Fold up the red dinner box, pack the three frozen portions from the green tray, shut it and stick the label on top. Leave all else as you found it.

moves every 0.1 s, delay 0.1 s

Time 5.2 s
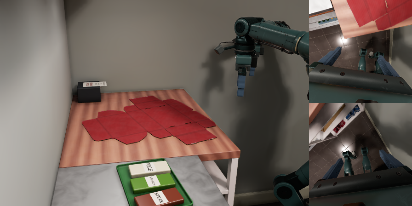C520 R614589600500600501524499597110e661549657 L576584507501600500523500597110e624542450

hold
R500499500 L500499500
R500495500e500495500 L500495500e500495500
R500489500e500489500 L500489500e500489500
R500484500e500484500 L500484500e500484500
R500481500e500481500 L500481500e500481500
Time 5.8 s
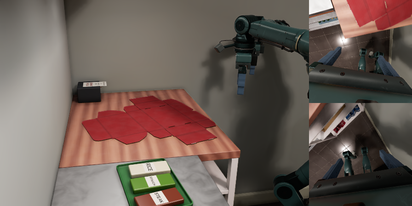C520 R614587600500600501524499597110e661546657 L576582507501600500523500597110e624539450

R500476500e500478499 L500476500e500478501
R500473500e500477499 L500473500e500477501
R500476500e500478500 L500476500e500478500
R500478500e500478500 L500478500e500478500
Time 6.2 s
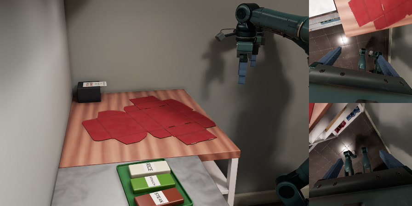C520 R614577600500600501524499597110e661538657 L576572507501600500523500597110e624531451

R500479500e500478500 L500479500e500478500
R500478500e500478500 L500478500e500478500
R500478500e500478500 L500478500e500478500
R500480500e500479500 L500480500e500479500
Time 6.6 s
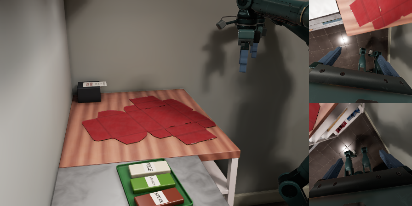C520 R614567600500600501524499597110e661528657 L576562507501600500523500597110e624521451

R500479500e500479500 L500479500e500479500
R500480500e500479500 L500480500e500479500
R500479500e500479500 L500479500e500479500
R500480500e500480500 L500480500e500480500
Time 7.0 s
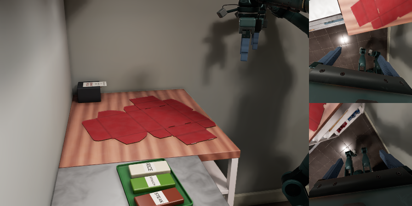C520 R614558600500600501524499597110e661519657 L576553507501600500523500597110e624512451

R500479500e500480500 L500479500e500480500
R500479500e500479500 L500479500e500479500
R500479500e500479500 L500479500e500479500
R500481500e500480500 L500481500e500480500
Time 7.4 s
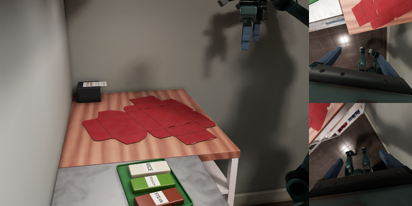C520 R614550600500600501524499597110e661510657 L576545507501600500523500597110e624503451

R500480500e500480500 L500481500e500480500
R500480500e500479500 L500480500e500480500
R500480500e500479500 L500480500e500480500
R500481500e500480500 L500480500e500480500
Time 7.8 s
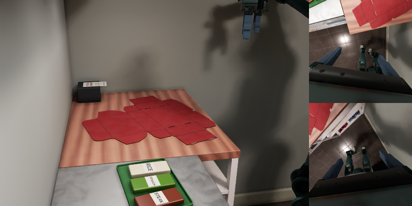C520 R614541600500600501524499597110e661502656 L576536507501600500523500597110e624495451

R500481500e500481501 L500482500e500480499
R500485500e499482501 L500485500e500481498
R500491500e500488501 L500491500e499487499
hold
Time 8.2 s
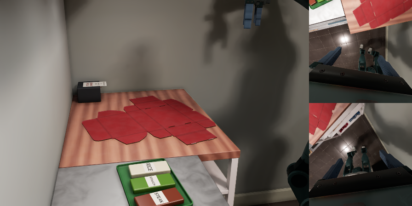C520 R614534600500600501524499597110e661493657 L576529507500600500523500597110e624486450

hold
hold
hold
B501500501
B507503506
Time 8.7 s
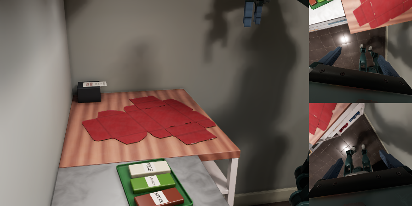C520 R614533600500600501524499597110e661492657 L576528507501600500523500597110e624485450

B518509516
B531516528
B542523538
B550527545
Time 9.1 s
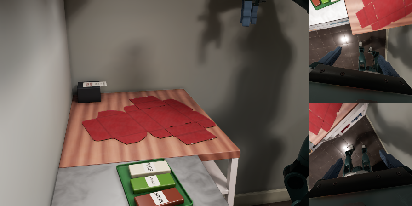C520 R605532595499600500519500598110e649492653 L571527501500600500519500598110e621485445

B554529549
B554529550
B551528548
B546524542
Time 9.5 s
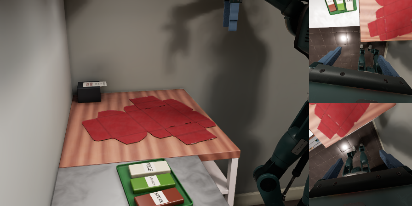C520 R574533574500600501506499600110e610492638 L553528475501600500505500600110e611485428

B536519533
B525513523
B511506511
hold
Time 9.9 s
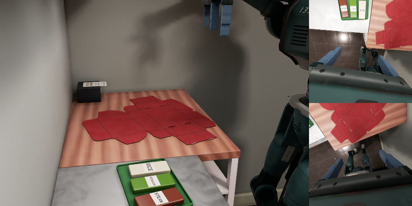C520 R553533555500600501495499600110e583492623 L543528455501600501495499600110e606485415

hold
hold
hold
hold
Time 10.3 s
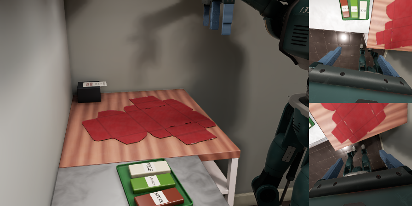C520 R554533555499600501495499600110e582492623 L544527455500600500494500600110e606485414

hold
hold
hold
R500501498
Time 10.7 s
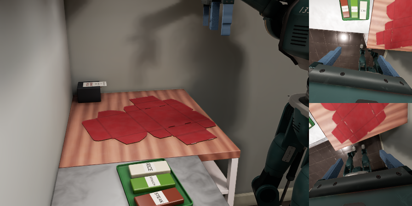C520 R553533555499600501495499600110e582492623 L544528455500600500494500600110e606485414

R500502496498500499500
R500504493497501499500
R500506490495501498500
R500508486494501498500e493511499
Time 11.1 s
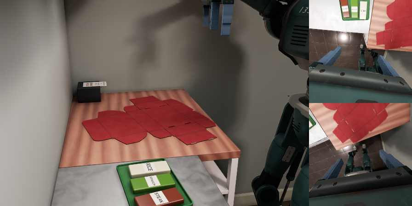C520 R553533553500600498495502600110e581493622 L543528455500600500494500600110e606485414

R500509483492501497500e492514499
R501510480491502496500e491516499
R502510478489503495500e491517499
R502511475488504495500e490521499
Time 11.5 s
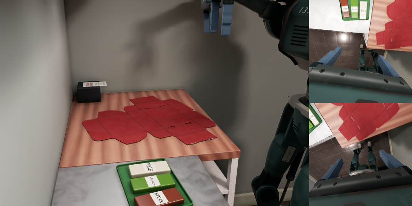C520 R553537546505599488497513599110e578498622 L543528455500600500494500600110e606485414

R503511473486504494500e490523498
R503510470485505492500e490525498
R504508469484506491500e491527498
R504507468483507490500e492530499
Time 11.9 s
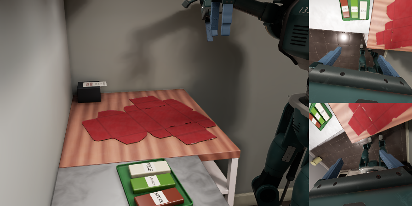C520 R555542535512594468505531595110e574507621 L543528455500600500494500600110e606485414

R504505467482508489500e492533497
R502503467481510487500e494535498
R501501468480511485500e496539499
R499497469479512483500e498541497
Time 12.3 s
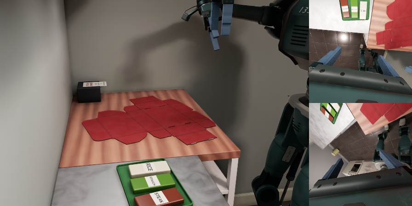C520 R556544521521580443523552582110e571521620 L543528455500600500494500600110e606485414

R496493470478514481500e501543498
R492489472477516479500e504542499
R487485474475518476500e506544497
R480479477473521472500e509546495
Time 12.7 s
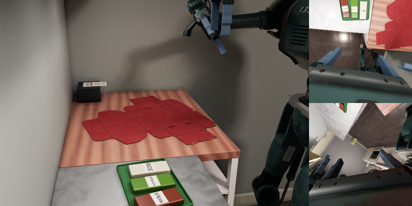C520 R555542508525551418553564555110e570538619 L543528455501600500494500600110e606485414

R472475483471523468500e513547495
R463474493469524464500e516547493
R453476504467525460500e519547492
R445482517466525458500e522544491
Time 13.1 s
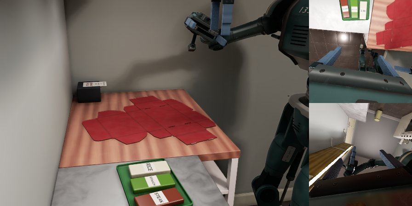C520 R543532501507503400590543508110e575558616 L543528455500600500494500600110e606485414

R440491530465525457500e525542491
R437504543464525456500e528541490
R438520554464525457500
R442535565463526459500
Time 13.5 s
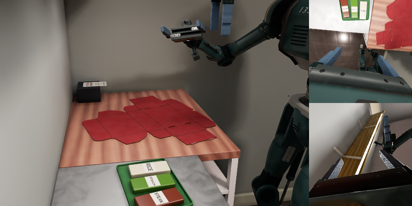C520 R519528512461465415591474468110e586575613 L543528455500600500494500600110e606485414

R449549574463527460500e535533490
R458561580463527461500e534527492
R468569584462528463500e531521494
R479573584462529466500e526517495
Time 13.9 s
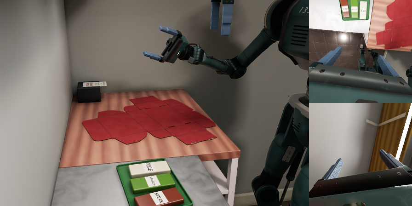C520 R496547542414469460544414474110e600589609 L543528455500600500494500600110e606485414

R489573582463529467500e520512496
R497570575463528469500e513507498
R504565566464528471500e505502500
R508558555465526473500e499499501
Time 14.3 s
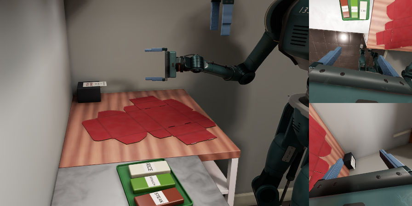C520 R490577576400507506494402519110e609594608 L543528455501600500494500600110e606485414

R512548541468523475500e494496502
R514538529471520477500e491495503
R515531520473518479500e490494504
R516524512475515481500e490493504
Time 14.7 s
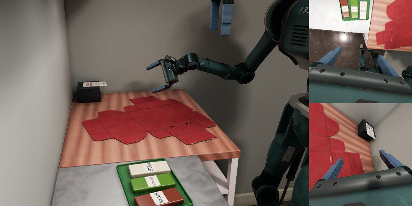C520 R495599595417550524477429567110e608593609 L543528455500600500494500600110e606485414

R517519506478513482500e490493504
R517514502480511483500e491494504
R516510499482509485500e491494504
R515506497484507486500e492494503
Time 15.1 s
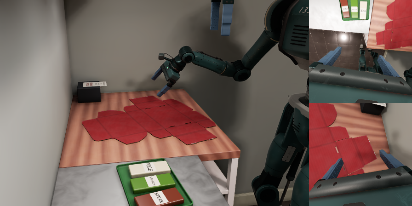C520 R502608598439577517477463590110e604590611 L543528455500600500494500600110e606485414

R515504496487506487500e493495503
R514502495488505489500e494495503
R513501495490504490500e496496502
R511499496492503492500e496496501
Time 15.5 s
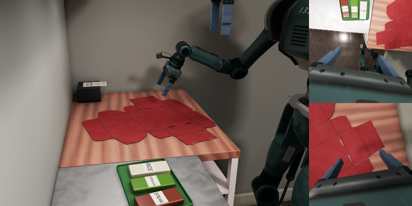C520 R508610597455589504481486597110e601588612 L543528455500600500494500600110e606485414

R508499496493502493500e496497501
R506499497495502495500e497498501
R504499499497501497500
R502500500498500498500
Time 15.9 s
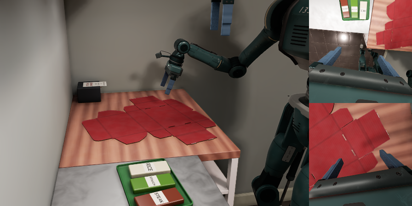C520 R512610595465593496484498599110e600587613 L543528455500600500494500600110e606485414

R501500500
hold
hold
hold
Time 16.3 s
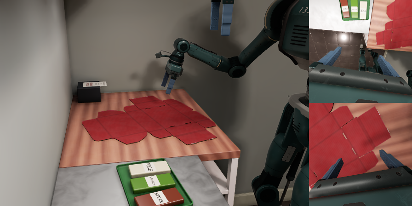C520 R512609595466594494484500599110e600587613 L543528455500600500494500600110e606485414

hold
L499501502501499500500
L497503507502498500500
L495505513504498501500
L493507518506496501500
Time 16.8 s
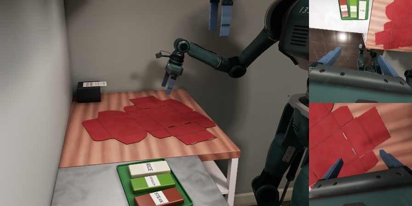C520 R512609595466594494484500599110e600587613 L543528457500600502492498600110e605485415

L492510524508494501500
L491512530510493500500
L490513536513491500500
L489513542515489499500
